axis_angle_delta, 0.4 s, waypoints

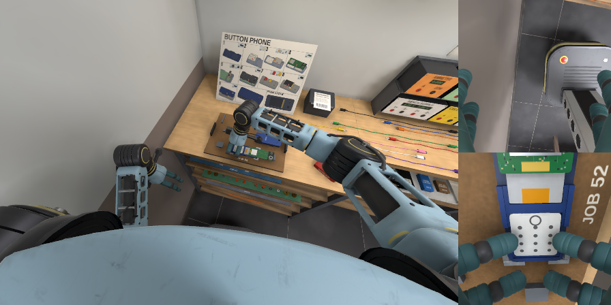R 480 29 860, -1 16 -99, -99 16 3, 25, tips 19 -20 109, 19 22 110, -19 15 106, -19 -15 107. L 289 293 853, 0 0 -100, 0 -100 0, 112, tips 19 66 131, 19 -66 131, -19 -66 131, -19 66 131. Base. Camera 119 9 1439, 50 6 -86, 12 -99 0

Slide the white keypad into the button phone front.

right position: 0.0 0.0 -0.2; rotation: -0.69 -0.72 -0.04 1.5; gripper: 2.7; thumb: 0.0 -0.2 0.0; index: 0.0 0.2 0.0; middle: 0.0 0.2 0.0; ring: 0.0 -0.2 0.0
left position: 0.0 0.0 0.0; rotation: 0.59 -0.81 -0.07 0.1
base: 0.0 0.0 0.0
